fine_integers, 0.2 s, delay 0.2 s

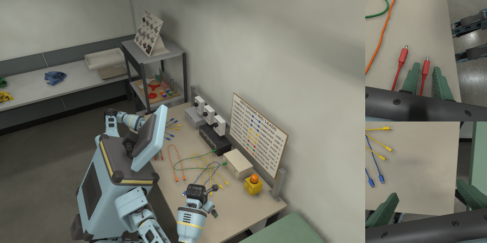R 385 -374 195, 33 9 -94, 26 -97 0, 110. L 327 244 20, -15 -62 -77, -98 22 1, 26. Base. Camera 12 -962 1310, 32 71 -63, 89 -44 -4
38472,-37446,19519,-30245,-3931,-5347,11000,32745,24393,1952,15850,-19760,5651,2573,0,0,0

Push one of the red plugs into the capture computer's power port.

38472,-37464,19523,-30245,-3930,-5346,11000,32663,24213,1386,15843,-19781,5640,0,-4,-1,-1
